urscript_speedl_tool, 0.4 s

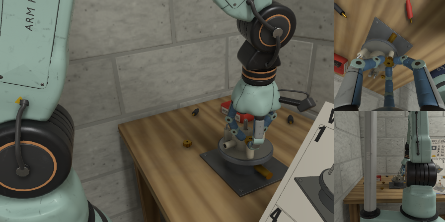R 157 310 488, 1 98 19, -89 9 -44, 22, tips 0 -20 145, 15 10 145, -17 8 146. Base. Camera 421, -4 42 91, 100 9 0

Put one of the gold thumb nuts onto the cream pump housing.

speedl(in_tool([0.000, 0.002, -0.015, -0.01, 0.00, -2.03]), a=5)
rq_move(212)
set_thumb([0.000, -0.001, 0.001])
set_index([0.001, 0.003, 0.001])
set_middle([-0.004, 0.003, 0.001])
set_base([0.000, 0.000, 0.000])
